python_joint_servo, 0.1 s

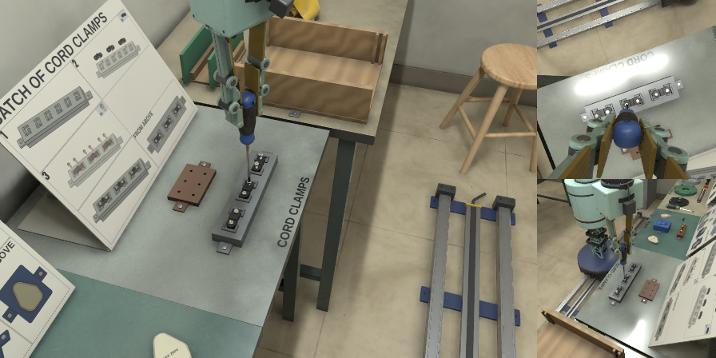R joints 45 42 89 0 49 162, 631 -604 213, 0 0 -100, 46 89 0, 32. Torso joints 145. Camera 394 28 726, 21 -67 -71, -96 -29 0
arm.servo_j([0.788, 0.733, 1.555, -0.001, 0.853, 2.831])
arm.gripper.move(0.032)
torso.move(0.145)

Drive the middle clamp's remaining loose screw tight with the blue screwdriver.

arm.servo_j([0.788, 0.726, 1.553, -0.001, 0.861, 2.718])
arm.gripper.move(0.000)
